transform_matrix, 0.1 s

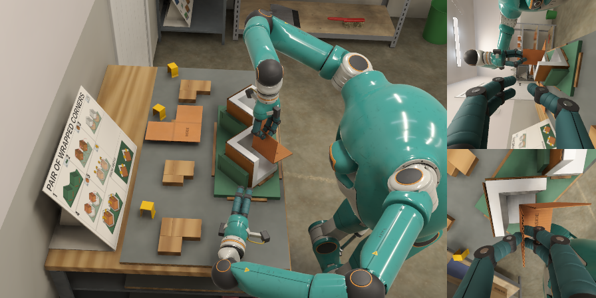R 373 -100 212, -4 -3 -100, -82 -57 5, 0, tips 0 -5 144, 12 8 146, -12 8 146. L 476 135 223, -34 -94 0, 1 0 -100, 18, tips 0 18 145, 12 -17 146, -12 -17 147. Base. Camera 687 930 1228, -13 -69 -71, -99 15 4
right matrix: 0.573 -0.818 -0.042 0.373 -0.819 -0.573 -0.028 -0.100 -0.001 0.050 -0.999 0.212; gripper: 0.000; thumb: 0.000 -0.005 0.144; index: 0.012 0.008 0.146; middle: -0.012 0.008 0.146
left matrix: -0.939 0.006 -0.343 0.476 0.343 -0.001 -0.939 0.135 -0.006 -1.000 -0.002 0.223; gripper: 0.018; thumb: 0.000 0.018 0.145; index: 0.012 -0.017 0.146; middle: -0.012 -0.017 0.147
base: 0.000 0.000 0.000

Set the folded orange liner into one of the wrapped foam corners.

right matrix: 0.582 -0.812 -0.043 0.373 -0.813 -0.581 -0.031 -0.100 0.000 0.053 -0.999 0.205; gripper: 0.001; thumb: 0.000 0.024 0.125; index: 0.012 -0.015 0.133; middle: -0.012 -0.019 0.130
left matrix: -0.939 0.006 -0.343 0.476 0.343 -0.001 -0.939 0.135 -0.006 -1.000 -0.001 0.222; index: 0.012 -0.016 0.146; middle: -0.012 -0.016 0.147
